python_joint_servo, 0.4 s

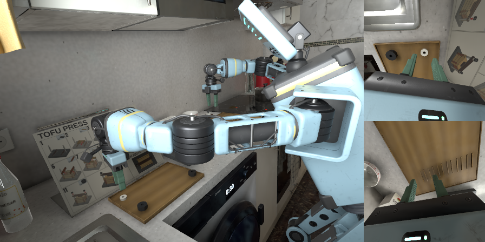R joints 139 44 -107 81 -74 91 -37, 574 -312 148, 1 0 -100, -95 31 -1, 42. L joints 122 50 -94 59 93 -92 72, 605 469 71, 0 0 -100, 89 -46 0, 39. Torso joints 414. Base. Camera 70 908 459, 49 -82 -29, -87 -48 -11
right.servo_j([2.418, 0.770, -1.865, 1.413, -1.295, 1.597, -0.644])
right.gripper.move(0.042)
left.servo_j([2.122, 0.872, -1.646, 1.031, 1.624, -1.606, 1.254])
left.gripper.move(0.039)
torso.move(0.414)
base.move(0.000, 0.000, 0.000)

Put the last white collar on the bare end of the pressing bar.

left.servo_j([2.073, 0.881, -1.637, 1.039, 1.621, -1.557, 1.253])
